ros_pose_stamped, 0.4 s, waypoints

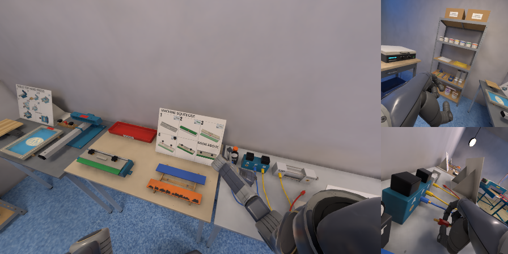R 389 -415 24, 3 -33 -94, -56 -78 26, 3, tips 19 33 107, 21 57 107, 7 46 62, -10 43 56, -22 42 50. L 237 604 341, 77 31 -56, 20 -95 -25, 15, tips 17 -26 106, 17 -68 107, 6 -44 74, -10 -40 66, -21 -39 59. Base. Camera 110 -17 752, 72 -19 -66, -25 -97 0
right_pose: {position: {x: 0.3885, y: -0.4148, z: 0.0241}, orientation: {x: 0.943, y: -0.289, z: 0.064, w: 0.155}}
right_gripper: {position: 0.0030}
right_thumb: {thumb_x: 0.0191, thumb_y: 0.0333, thumb_z: 0.1066}
right_index: {index_x: 0.0213, index_y: 0.0571, index_z: 0.1069}
right_middle: {middle_x: 0.0065, middle_y: 0.0456, middle_z: 0.0618}
right_ring: {ring_x: -0.0104, ring_y: 0.0430, ring_z: 0.0556}
right_little: {little_x: -0.0219, little_y: 0.0417, little_z: 0.0504}
left_pose: {position: {x: 0.2369, y: 0.6042, z: 0.3412}, orientation: {x: -0.884, y: -0.036, z: -0.440, w: 0.157}}
left_gripper: {position: 0.0147}
left_thumb: {thumb_x: 0.0169, thumb_y: -0.0260, thumb_z: 0.1061}
left_index: {index_x: 0.0173, index_y: -0.0677, index_z: 0.1073}
left_middle: {middle_x: 0.0064, middle_y: -0.0437, middle_z: 0.0740}
left_ring: {ring_x: -0.0095, ring_y: -0.0402, ring_z: 0.0658}
left_little: {little_x: -0.0210, little_y: -0.0391, little_z: 0.0593}
base: {forward: 0.0000, left: 0.0000, turn_left: 0.000}

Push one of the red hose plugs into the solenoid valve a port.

right_pose: {position: {x: 0.3884, y: -0.4146, z: 0.0244}, orientation: {x: 0.943, y: -0.289, z: 0.064, w: 0.155}}
right_gripper: {position: 0.0000}
right_thumb: {thumb_x: 0.0196, thumb_y: 0.0440, thumb_z: 0.1012}
right_index: {index_x: 0.0210, index_y: 0.0470, index_z: 0.1007}
right_middle: {middle_x: 0.0065, middle_y: 0.0457, middle_z: 0.0620}
right_ring: {ring_x: -0.0105, ring_y: 0.0434, ring_z: 0.0549}
right_little: {little_x: -0.0214, little_y: 0.0416, little_z: 0.0506}
left_index: {index_x: 0.0172, index_y: -0.0671, index_z: 0.1068}
left_middle: {middle_x: 0.0064, middle_y: -0.0439, middle_z: 0.0734}
left_ring: {ring_x: -0.0095, ring_y: -0.0402, ring_z: 0.0659}
left_little: {little_x: -0.0216, little_y: -0.0390, little_z: 0.0593}
base: {forward: 0.0001, left: -0.0001, turn_left: 0.000}
